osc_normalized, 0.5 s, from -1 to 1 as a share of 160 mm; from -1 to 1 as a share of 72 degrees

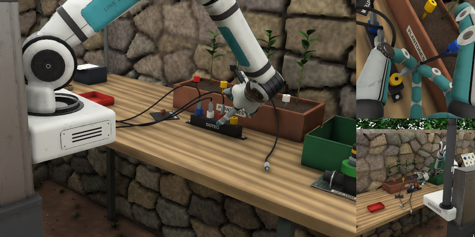R 675 -51 108, 49 74 -45, 64 -66 -38, 7, tips 0 -11 132, 89 -29 145, 6 9 132, -6 12 133, -91 -29 145. Base. Camera -331 -832 476, 65 69 -33, 73 -68 4

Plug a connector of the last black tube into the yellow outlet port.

[-0.014, -0.016, -0.107, -0.005, 0.006, 0.000, 1.00, 0.000, -0.028, 0.032, 0.000, 0.000, 0.000, 0.016, 0.027, 0.029, -0.020, 0.028, 0.029, 0.006, 0.000, 0.000, 0.000, 0.000, 0.000]
